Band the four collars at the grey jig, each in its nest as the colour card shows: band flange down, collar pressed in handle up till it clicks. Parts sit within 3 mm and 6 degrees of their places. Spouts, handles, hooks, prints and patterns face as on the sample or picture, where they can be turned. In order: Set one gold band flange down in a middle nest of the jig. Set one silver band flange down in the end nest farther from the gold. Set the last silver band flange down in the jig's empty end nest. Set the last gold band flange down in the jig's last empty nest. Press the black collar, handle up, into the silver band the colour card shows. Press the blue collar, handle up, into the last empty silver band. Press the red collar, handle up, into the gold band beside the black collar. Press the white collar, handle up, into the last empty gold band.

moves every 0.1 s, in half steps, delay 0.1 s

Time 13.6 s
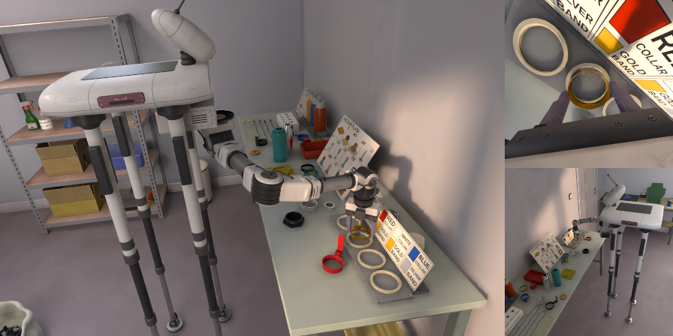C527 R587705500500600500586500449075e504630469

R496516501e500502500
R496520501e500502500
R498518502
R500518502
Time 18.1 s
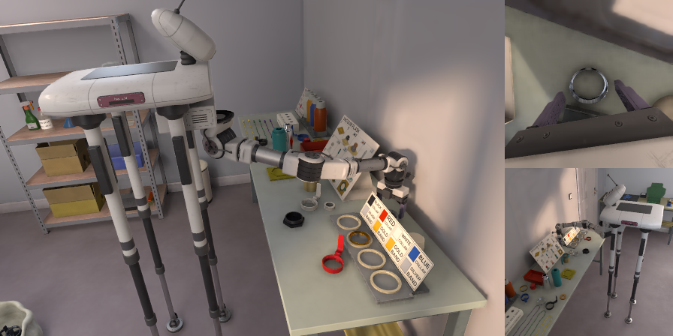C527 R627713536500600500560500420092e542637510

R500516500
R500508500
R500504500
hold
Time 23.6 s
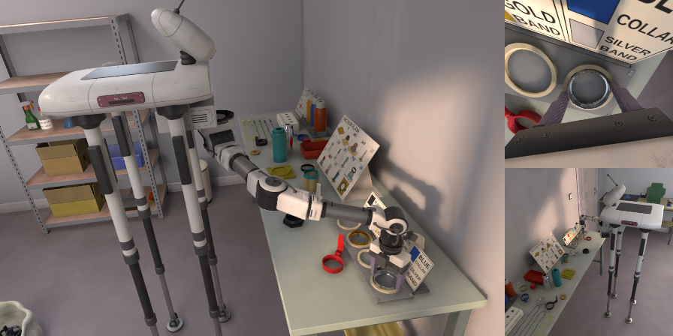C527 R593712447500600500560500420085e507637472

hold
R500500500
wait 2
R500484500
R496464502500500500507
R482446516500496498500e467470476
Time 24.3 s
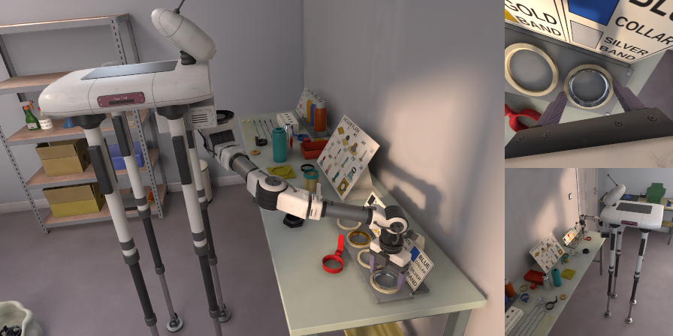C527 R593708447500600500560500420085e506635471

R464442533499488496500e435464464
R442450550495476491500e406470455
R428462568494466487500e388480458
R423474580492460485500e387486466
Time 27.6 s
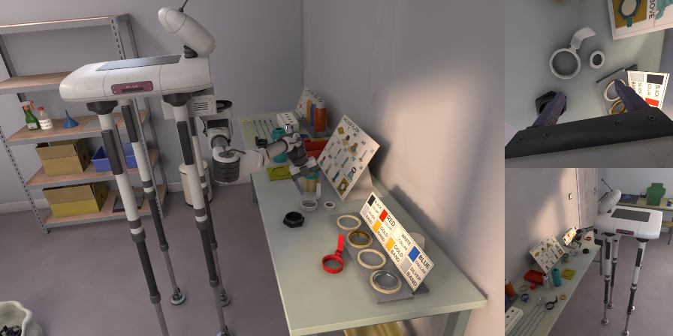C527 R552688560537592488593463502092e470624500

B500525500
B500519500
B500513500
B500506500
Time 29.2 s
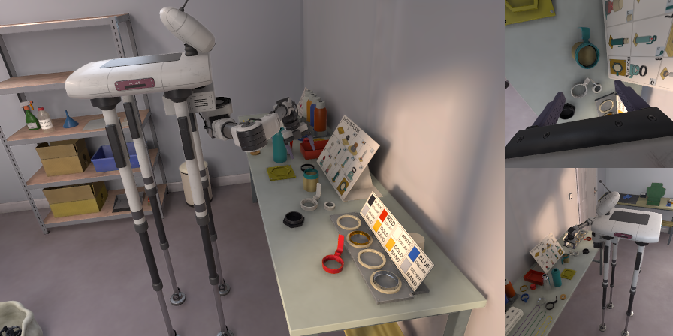C527 R547664601529595491595472517092e500606521

R483484617499484510500e607476581
R485488617499484510500e600478590
R483492619501482510500e593486599
R483494619501482510500e584490602
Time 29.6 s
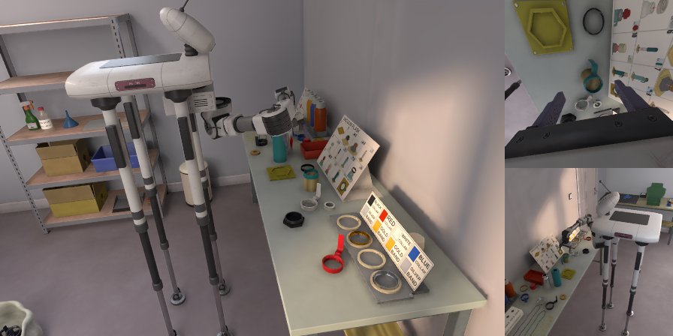C527 R543661627523597494594480529092e522601541

R483498619501484510500e574490608
R483498619501484508500
R483498619501482508500
R483500619501482510500
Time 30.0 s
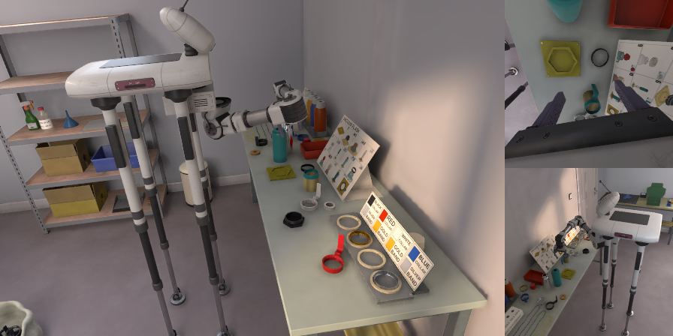C527 R539660653517598496590486541092e537600566

R483502619503482510500e536508612
R483500619503482508500e526504612
R483500619503484508500e520512612
R483504619503484510500e512516613
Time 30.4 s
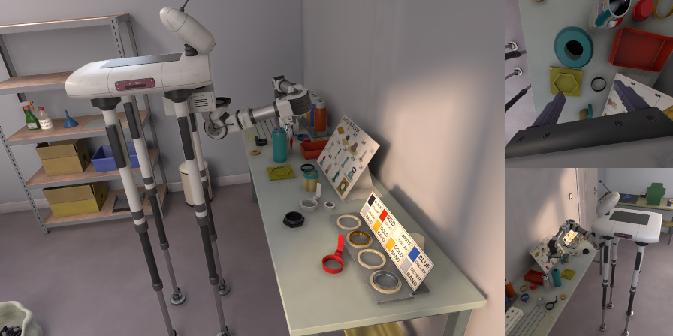C527 R535660680510599498585492552092e543602591

R483508619503482510500e504516610
R483512619505482507500e497520607
R483518617505482507500e491526606
R485524617505482507500e485530603
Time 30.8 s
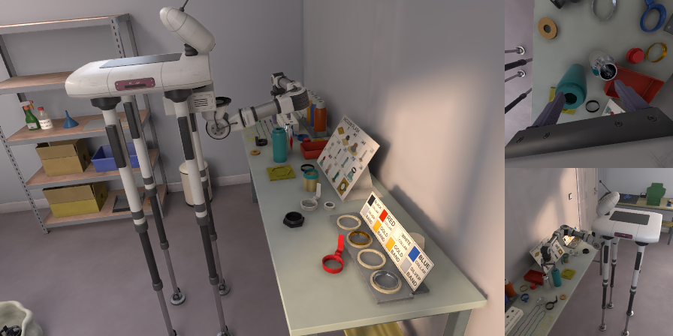C527 R531663706503600501578497563092e543607616

R486532615505484507500e478532600
R486540613505484507500e472536596
R487554606505482507500e467542591
R488566598505482507500e464550581
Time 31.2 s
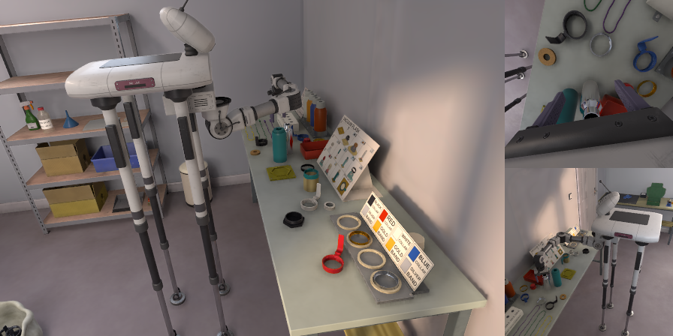C527 R527672730497600503569500572092e537615638

R490580584507486505500e465554573
R493592569505488505500e465554561
R496594549504492503500e471552544
R500588528504496501500e481550527
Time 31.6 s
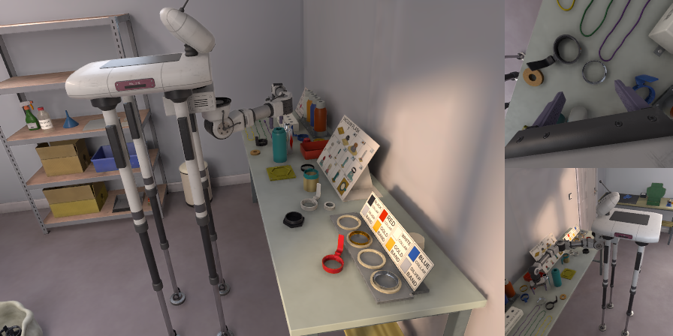C527 R524691745492600505562501578092e529626652

R503568512e491538509
R502548504e495526507
R502524502e498514500
R502506500e502502498
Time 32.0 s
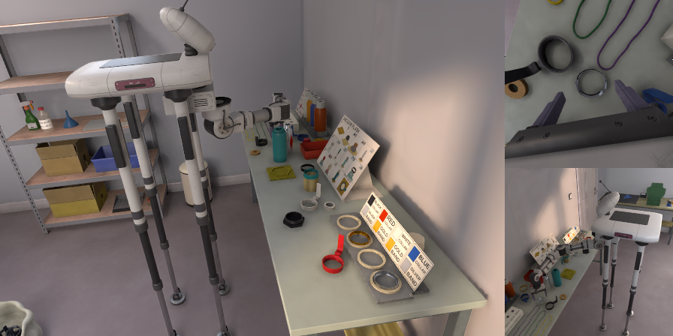C527 R524702747492599506561500579092e527632654

hold
hold
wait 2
R500500502
hold
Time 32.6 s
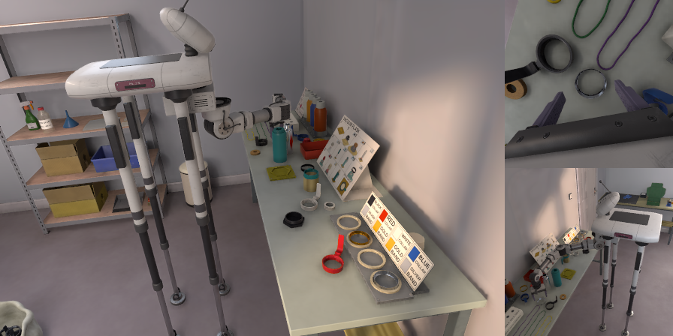C527 R525702747492599507561500579092e527632654

hold
hold
R502514500
R504530499
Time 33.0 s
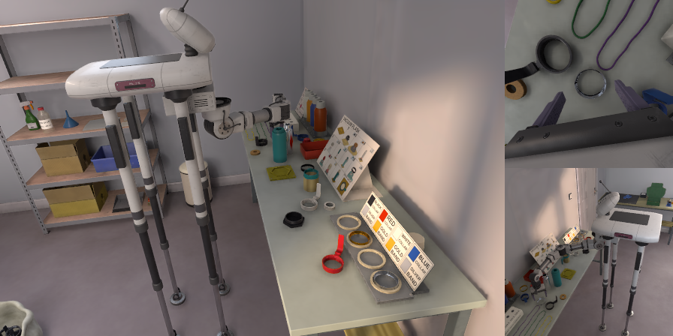C527 R525703747492599507561500579092e527633654

R504540499
R504540499
R502536500
R500532500
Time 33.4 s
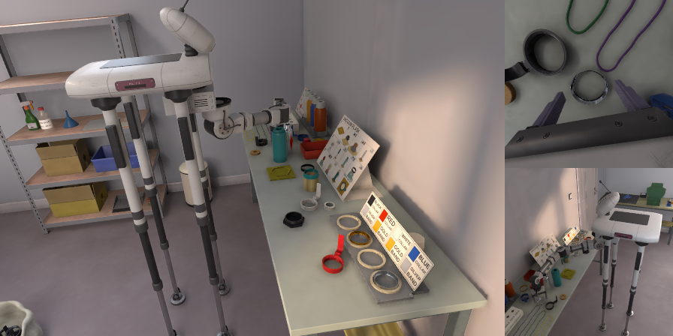C527 R525711747492599506561500579092e526637654

R500522500
R500512500
hold
hold
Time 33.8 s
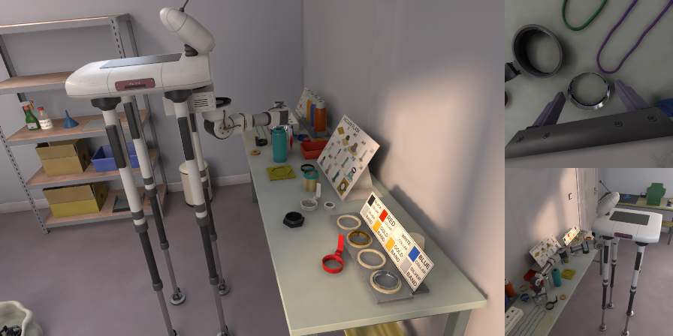C527 R526715747492599506561500579092e525639655

R500500500500500500480
hold
hold
hold
hold
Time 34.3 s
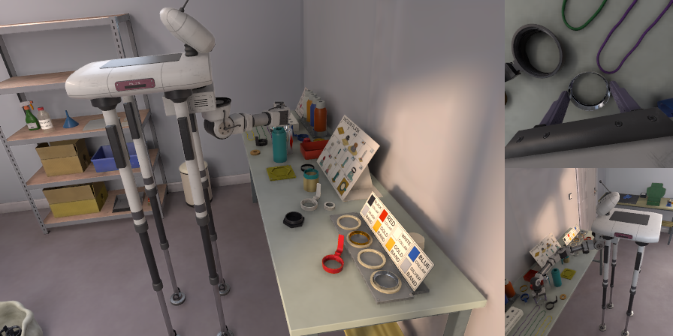C527 R526715747492599506561500579075e525639655

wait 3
R500484500
R500462500e506474499
R500432500e510458497
R500410498500502500500e513452492
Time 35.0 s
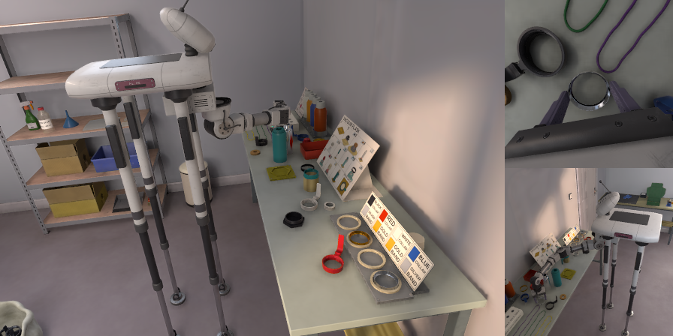C527 R525709747492599506561500579075e526634654

R500392498498506500500e509446495
R501382496498510500500e509438495
R502378486498514500500e512434482
R508384471498518498500
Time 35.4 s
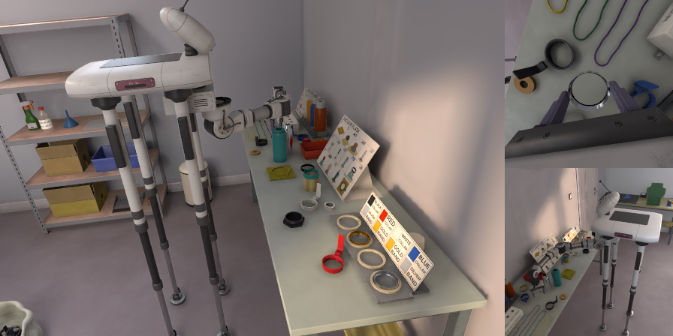C527 R526685747493600506566500575075e529621652

R517400443498520498500
R522422417498522500500
R527452396498524500500e549468395
R532478383498524500500e546476387
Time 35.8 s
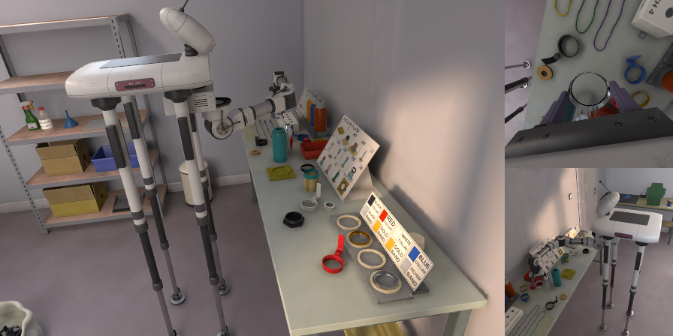C527 R530665732495600507577500564075e538612635

R531494379498524500500e540488382
R533502379498524500500e531498379
R533504379498522500500e521496380
R533502379498522500500e511494382
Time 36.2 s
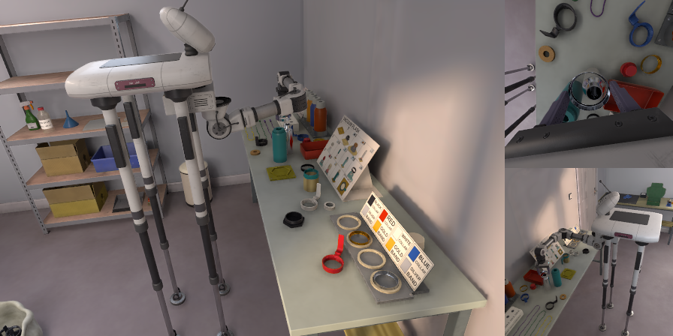C527 R536663706496600507587500549075e545610609

R533502379498524500500e503496381
R531502379498524502500e495500380
R531504379498524502500e487502379
R531504379498524500500e477500382
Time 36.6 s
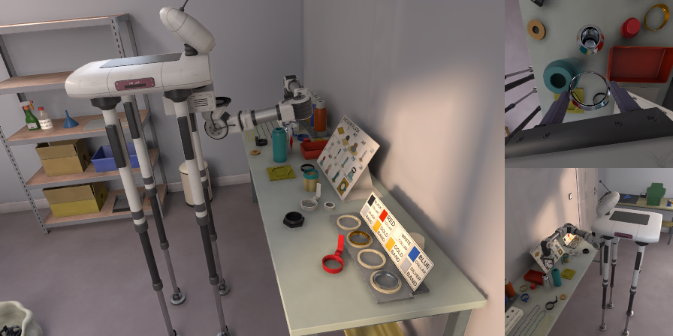C527 R543663683497600507594500534075e545609589

R533502379498524500500e467498383
R533500379498522500500e459500386
R531500379498522500500e454504393
R531502381500524500500e449510400
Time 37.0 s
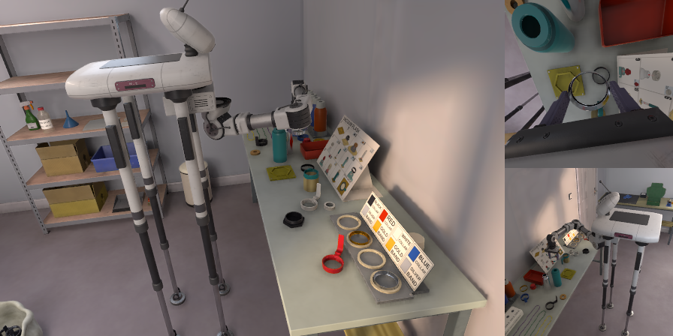C527 R551663653499600507599500515075e535609557

R531502381500524500500e441510403
R531500379498522500500e436504411
R531500379498522500500e433502420
R533500381500524498500e432506428
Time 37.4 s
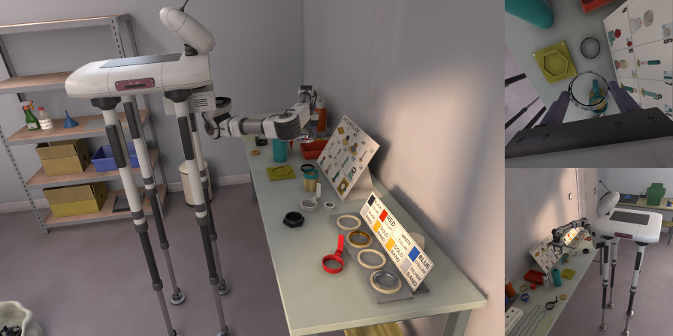C527 R557663627500600507600500498075e521611537

R533500381500524498500e431508434
R531500381500524500500e432508442
R531500381500524500500e435504452
R531500381500524500500e438504457
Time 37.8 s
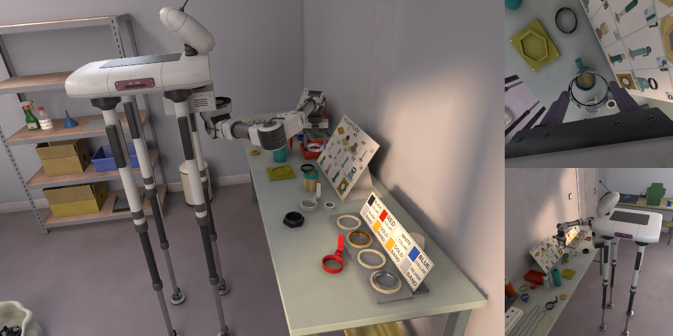C527 R564663604502600507598500482075e510613527

R531500381500524500500e445508465
R531500381500522498500e450504472
R531500381500522498500e459504479
R533498381500524500500e461506481
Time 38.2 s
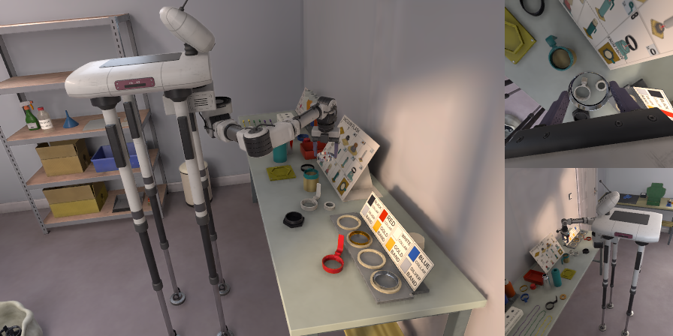C527 R571664574504600507593499463075e495614517

R533500381500524500500e470504486
R531504381500524500500e479502491
R532512383500524498500e483510492
R532526387500522498500e491518495
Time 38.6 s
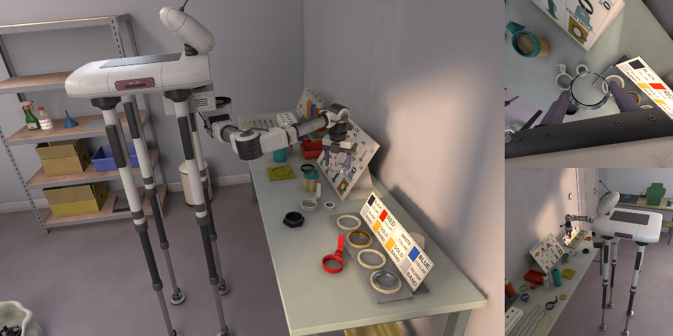C527 R578664548505600507584500446075e490616515

R528556402500522498500e496526497
R522584423502522500500
R514606450500518500500
R509616475500514498500e498558500
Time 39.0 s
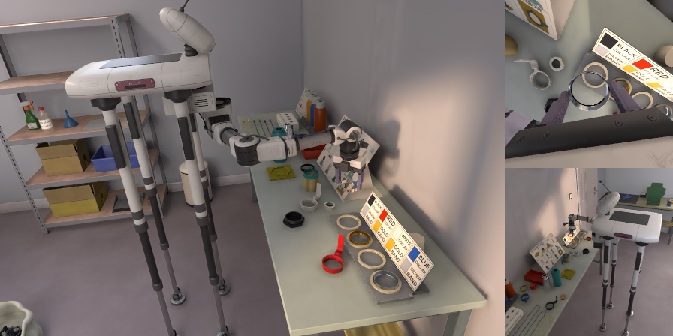C527 R584678528506600508574501433075e490625515

R505612491500510498500e498552502
R502598500e499546504
R501574504
R500548502
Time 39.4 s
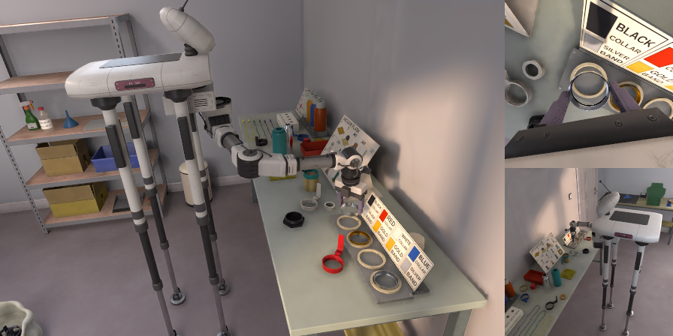C527 R584701526507599507571500429075e490635515

R500524500
hold
hold
hold
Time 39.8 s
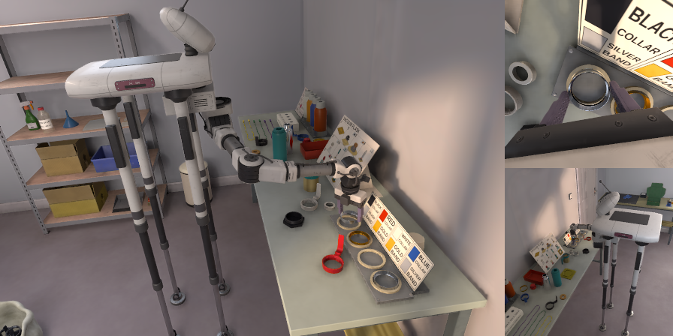C527 R584706527507599507571500429075e490637516

R498506500
R496512501
R498516500
R500516500
R500516500
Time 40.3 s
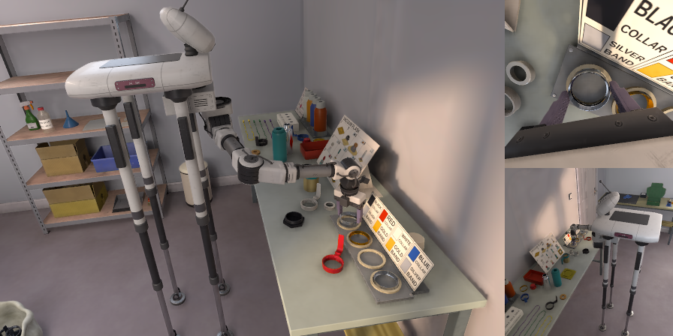C527 R584708527507599507571500429075e490639516

R500514500
R500510500
R500506500500502500510
hold
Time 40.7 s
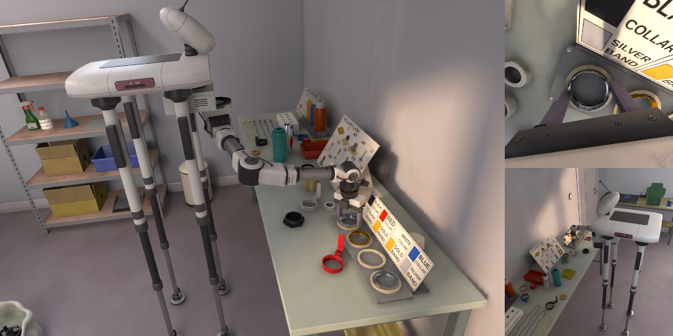C527 R584711527507599507571500429075e490640516

R500500500500500500500
hold
hold
hold
R498484500
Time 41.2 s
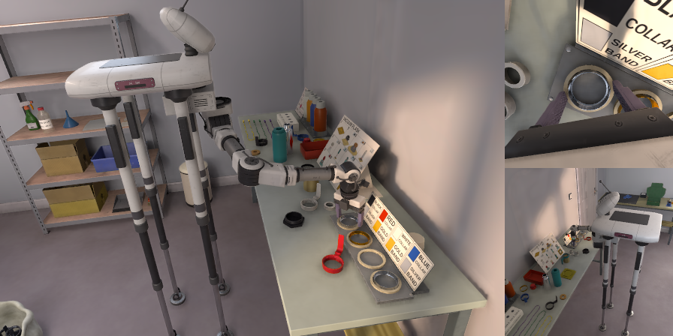C527 R584711527507599507570500429085e490640516

R499462504500500500507e495476495
R494440519e497464492
R487428540e491464491
R479432569502496500500e487472492
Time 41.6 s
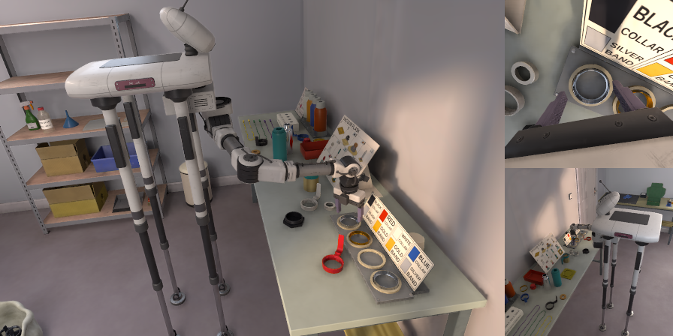C527 R583701530507599507570500429085e489634515

R472442594504494499500e489476493
R467458609506494499500e491484495
R468468615508494497500e494494497
R469478619508494497500e504500501
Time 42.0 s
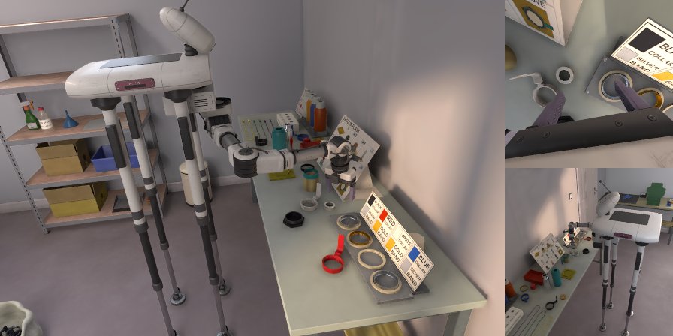C527 R578691547508599510573501431092e487630514

R469484621508492497500e515502506
R471488623508492497500
R475490622508492497500
R477494622508492497500e541510519
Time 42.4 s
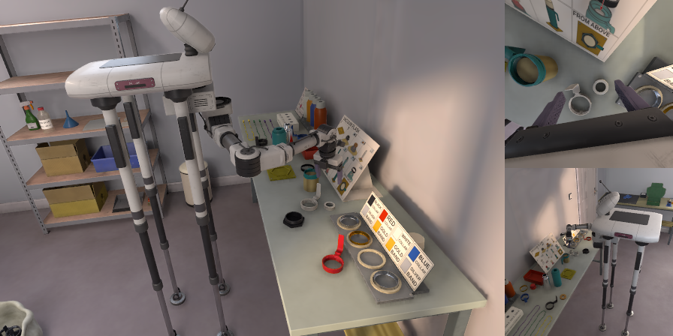C527 R570686577510598516577502436092e492631516

R479496622508494497500e549504524
R481498623508494497500e556508529
R486498625508492497500e566514540
R492498624508492497500e571512548
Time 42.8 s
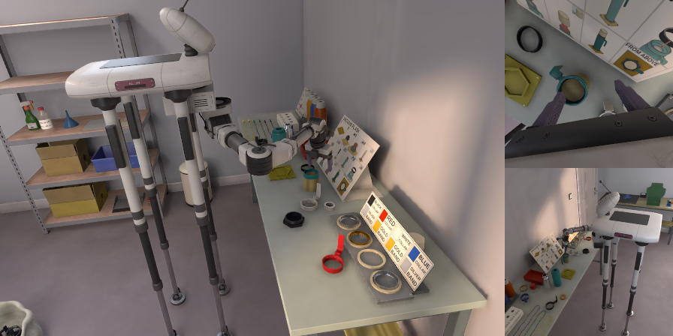C527 R566685604512597521580504440092e504633522

R493500624507494495500e574506555
R497500623507492495500e575508563
R502498625507492495500e573506567
R506498624507494495500
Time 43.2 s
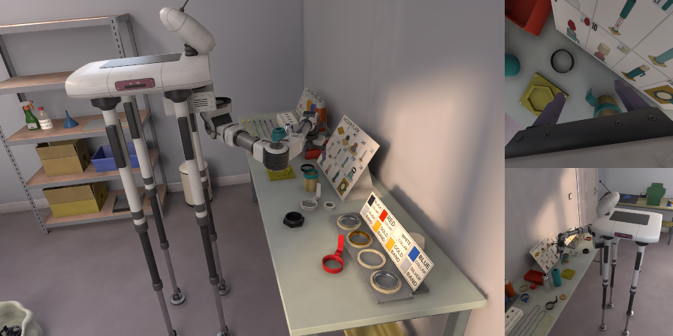C527 R565685631513595527583504445092e520634536

R510500624507494495500
R514500625507492495500e564508589
R520498625507492495500e558502591
R523498622507494495500e550502594
